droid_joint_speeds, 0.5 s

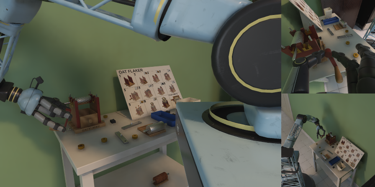R joints 19 62 -5 72 -40 91 -114, 615 -424 923, -75 -44 -49, -40 90 -19, 16, tips 0 -21 175, 30 94 176, 0 18 178, -30 94 176. Torso joints 506. Base. Camera 216 295 1155, 9 -97 -22, -100 -9 -4

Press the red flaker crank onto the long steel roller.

[-0.12, 0.52, -0.25, -0.78, -0.27, 0.46, -0.05, 0.99, 0.000, 0.000, 0.000, 0.000, 0.000, 0.000, 0.000, 0.000, 0.000, 0.000, 0.000, 0.000, 0.000, 0.000, 0.000, 0.000]
